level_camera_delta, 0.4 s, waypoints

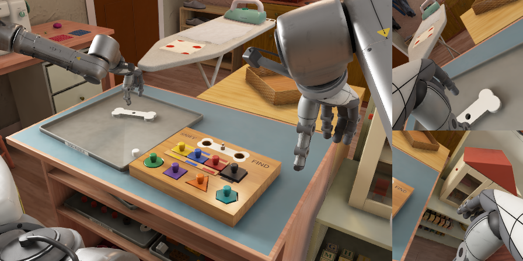R 202 319 501, 0 100 0, 71 0 70, 104, tips 9 -10 133, 25 112 135, 7 113 135, -11 113 131. L -210 522 1132, 2 100 4, -38 4 -92, 34, tips 13 -16 134, 16 -86 135, 7 -47 80, -11 -44 71. Camera 611, 0 50 87, 100 -1 0

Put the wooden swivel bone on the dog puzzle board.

R500500500 L489532517501483500501t500500500i500500500m500500500r500500499
